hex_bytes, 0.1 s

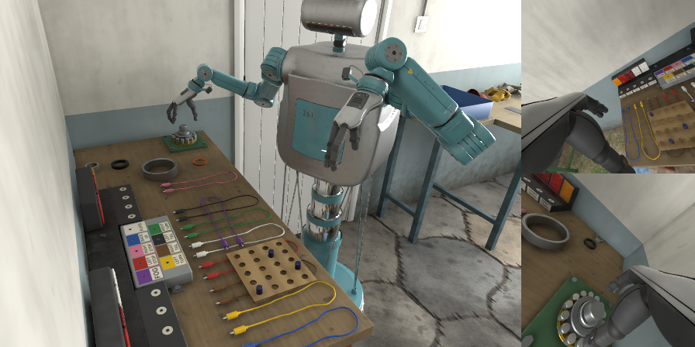R -320 612 1575, 1 100 1, -95 1 -30, 85, tips 15 -5 124, 21 93 128, 4 98 126. L 192 363 751, 0 100 0, 62 0 78, 96, tips 15 12 123, 21 -106 124, 4 -106 125. Base. Camera 1578, 1 49 87, 100 -3 0

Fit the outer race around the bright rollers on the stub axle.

81380D8008008008001EF8008208008008008008007DE800800800800800800800000800800800800800800800800800800800800
